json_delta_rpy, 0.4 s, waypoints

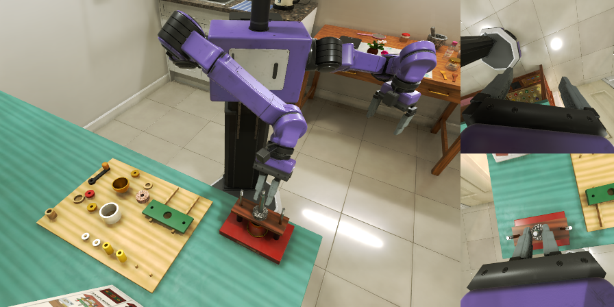R 549 1 981, 44 -24 -87, -48 -88 0, 24. L 290 409 1051, 0 0 -100, 87 50 0, 94. Base. Camera 978 -98 1553, -72 1 -69, 0 100 2

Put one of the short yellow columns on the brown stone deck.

{"right": {"position": {"x": -0.1, "y": 0.2, "z": 46.7}, "rotation": {"roll": 0.0, "pitch": 0.0, "yaw": 0.1}}, "left": {"position": {"x": -0.1, "y": -0.2, "z": 0.1}}, "base": {"forward": 0.2, "left": 0.0, "turn_left": 0.0}}
